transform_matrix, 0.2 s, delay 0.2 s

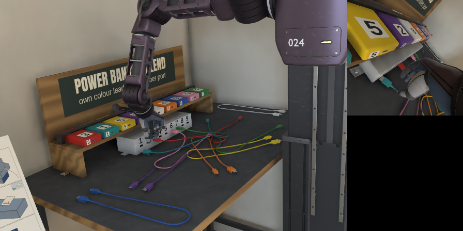R 53 -540 900, 0 0 -100, -97 -24 0, 21, tips 13 22 104, 20 56 105, 5 56 105, -8 34 55, -18 33 50. Base. Camera 937 241 1322, -76 -58 -29, -59 81 -9
matrix: 0.240 -0.971 0.003 0.053 -0.971 -0.240 -0.004 -0.540 0.005 -0.002 -1.000 0.900; gripper: 0.021; thumb: 0.013 0.022 0.104; index: 0.020 0.056 0.105; middle: 0.005 0.056 0.105; ring: -0.008 0.034 0.055; little: -0.018 0.033 0.050
base: 0.000 0.000 0.000

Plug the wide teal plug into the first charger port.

matrix: 0.201 -0.979 0.011 0.054 -0.979 -0.202 -0.040 -0.557 0.041 -0.003 -0.999 0.864; gripper: 0.022; thumb: 0.013 0.022 0.105; index: 0.020 0.057 0.105; middle: 0.005 0.056 0.106; little: -0.018 0.033 0.049
